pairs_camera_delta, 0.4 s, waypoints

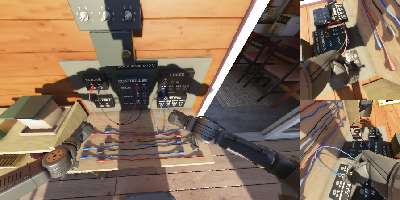R 129 95 554, 24 4 97, -94 -26 24, 12, tips 12 22 105, 13 57 105, 5 37 62, -9 34 56, -18 32 50. L -330 140 559, -55 -16 82, -74 55 -39, 12, tips 12 -22 105, 13 -57 106, 5 -37 62, -8 -34 55, -18 -33 50. Base. Camera 654, 0 -70 -71

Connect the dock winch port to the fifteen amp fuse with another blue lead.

R: position x=+82 y=+43 z=+91 rotation rx=-0.4 ry=+21.6 rz=+21.8 grip=-1 thumb thumb_x=+0 thumb_y=+0 thumb_z=+0 index index_x=+0 index_y=+0 index_z=+0 middle middle_x=+0 middle_y=+0 middle_z=+0 ring ring_x=+0 ring_y=+0 ring_z=+0 little little_x=+0 little_y=+0 little_z=-1 | L: position x=+33 y=+56 z=+82 rotation rx=-6.6 ry=-9.9 rz=-19.5 thumb thumb_x=+0 thumb_y=+0 thumb_z=+0 index index_x=+0 index_y=+0 index_z=+0 middle middle_x=+0 middle_y=+0 middle_z=+0 ring ring_x=+0 ring_y=+0 ring_z=+0 little little_x=+0 little_y=+0 little_z=-1
